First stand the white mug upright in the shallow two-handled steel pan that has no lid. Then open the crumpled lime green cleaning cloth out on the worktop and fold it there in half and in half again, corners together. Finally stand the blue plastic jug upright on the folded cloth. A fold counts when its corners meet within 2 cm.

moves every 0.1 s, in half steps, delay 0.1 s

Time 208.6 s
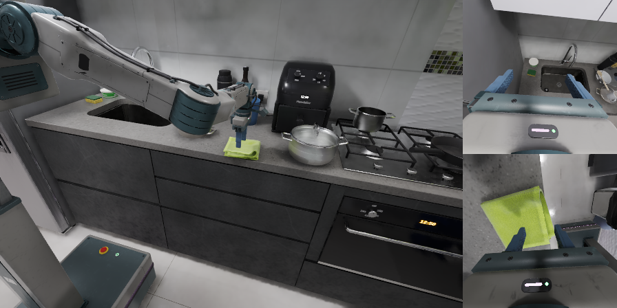C532 R517615453501600500468500405060e483547370 L264465527522558579596500473110e197447412

R498498497500496500500
hold
hold
hold
R500502496504498491500
R503508493508494483503
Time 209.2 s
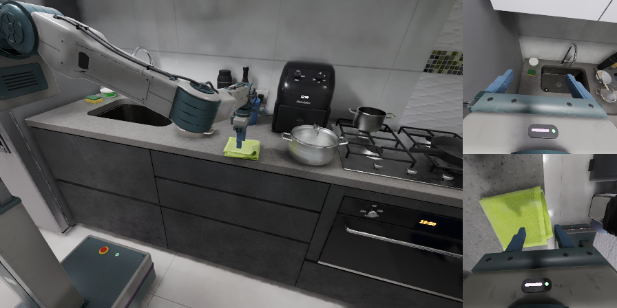C532 R517615452501600500472500404060e484546369 L264465527522558579596500473110e197447412

R506516491514490470500
R506520491518486465504
R503530493518486468500
R500540496513488475500
R497546499509492485500
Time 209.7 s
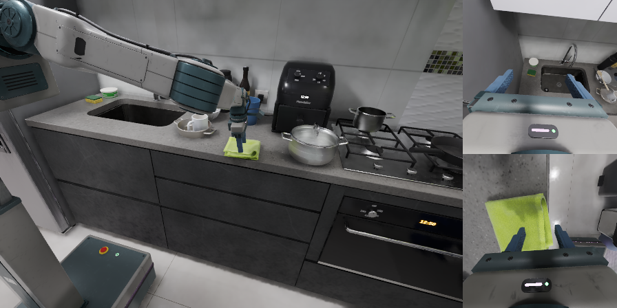C532 R519618451518598508479512403064e486532365 L264465526522558579596500473110e197447412

R499546498
R499532498
hold
hold
hold
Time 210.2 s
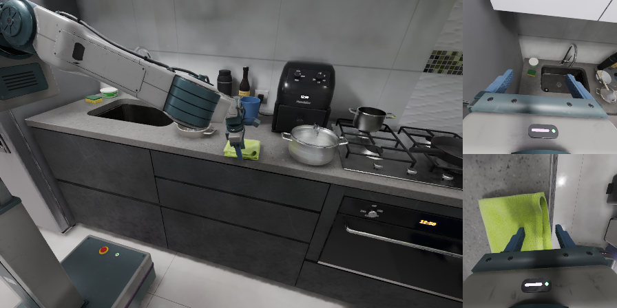C532 R519626451524596513484517403064e483541362 L264465527522558579596500473110e197447412

hold
R499496498500500500460
R499498498500500500460
R499498498500500500460
R499498498500500500460
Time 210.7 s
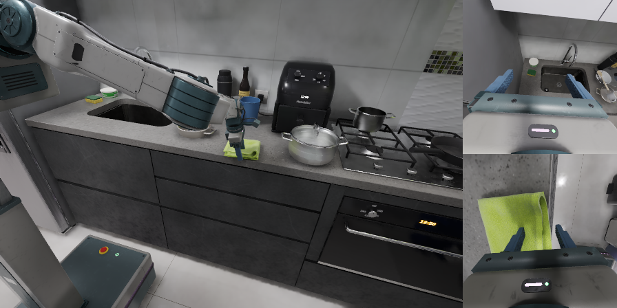C532 R519627451524596513484517403048e483541362 L264465527522558579596500473110e197447412

R499496498500500500490
R499496498500500500490
R499498498500500500490
R499498498500500500490
R497498499500500500490
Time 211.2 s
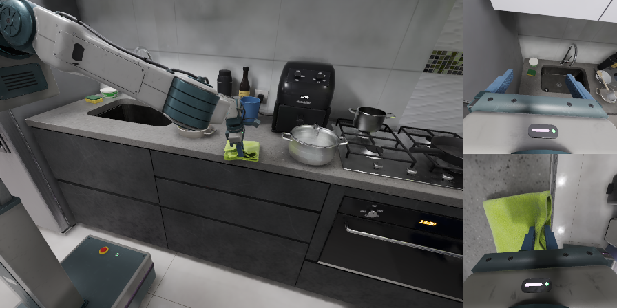C532 R519627451524596513484517403022e483541362 L264465527522558579596500473110e197447412

R499498498500500500492
R499498498500500500494
R499498498500500500494
R499498498500500500494
hold
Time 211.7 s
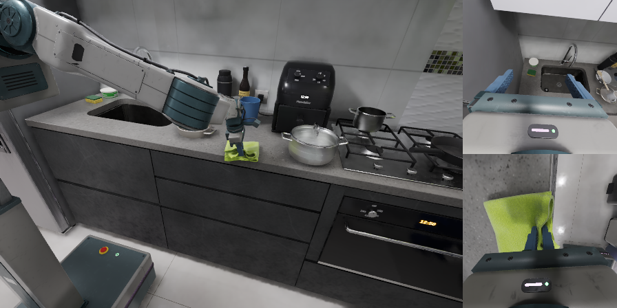C532 R519627451524596513484517403009e483541362 L264465527522558579596500473110e197447412

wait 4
R500474507496500500500
R502446518493502500500
R505414539489502502500
R509398556489502502500
R509402560489502502500
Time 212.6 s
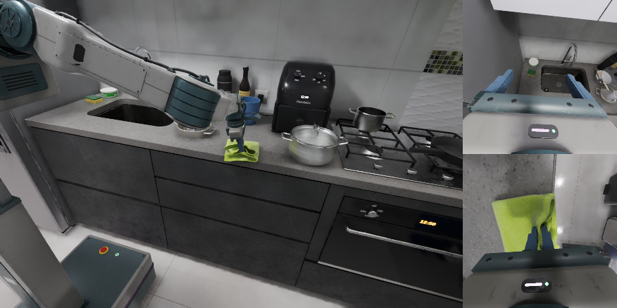C532 R519621453524597510483514402009e484541364 L264465526522558579596500473110e197447412

R508418554491502501500
R503448536
R500472519
R499488506
hold
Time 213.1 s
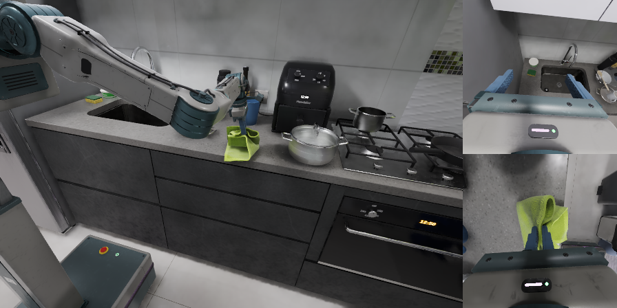C532 R521607463523597505482509402009e482552374 L264466527522558579596500473110e197447412

hold
hold
hold
hold
R499498498
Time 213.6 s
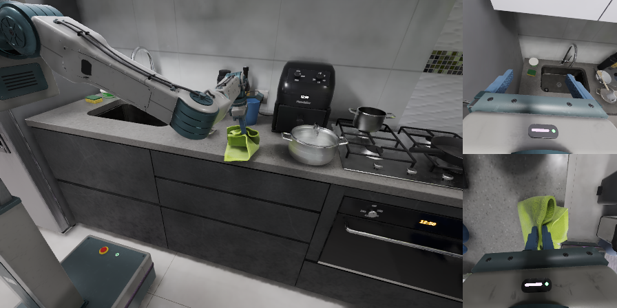C532 R521606463523597505482509402009e482552374 L264465526522558579596500473110e197447412

hold
R501498497
hold
hold
hold
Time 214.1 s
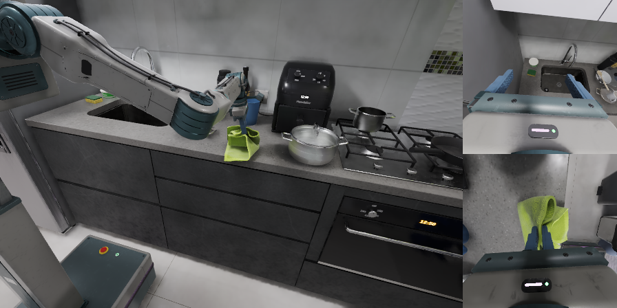C532 R521606463523597505482509402009e482553374 L264465526522558579596500473110e197447412

R497496499
hold
R496500490
R497514469500496500500
R498530447500492500500
R497546431498490501500
R496558429498490501500
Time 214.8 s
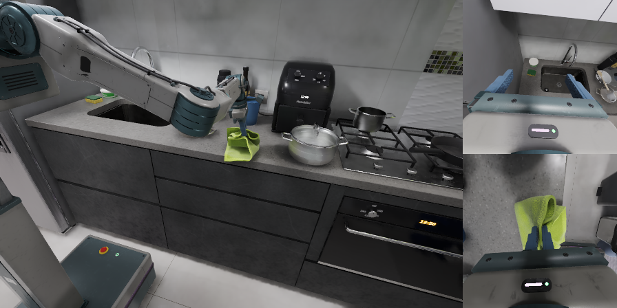C532 R521609460523597505483509402009e483548371 L264465527522558579596500473110e197447412

R496564444
R495566461
R496560479500498500500
R497548488
R499528494500498500500
